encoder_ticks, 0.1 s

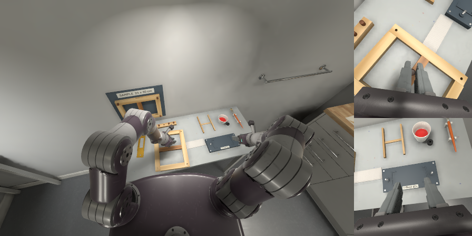R joints 50 14 80 62 -101 -29 -133, 398 -421 190, 54 11 -84, 19 -98 0, 48. L joints -16 39 66 65 126 26 15, 440 -2 102, 29 -45 -85, -84 -54 -1, 13. Torso joints 938. Base. Camera 16 -6 945, 59 -3 -80, -6 -100 0
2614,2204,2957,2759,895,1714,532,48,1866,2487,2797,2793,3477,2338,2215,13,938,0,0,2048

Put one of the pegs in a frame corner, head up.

2614,2203,2958,2759,896,1714,531,48,1810,2418,2888,2819,3529,2369,2136,0,937,0,0,2048
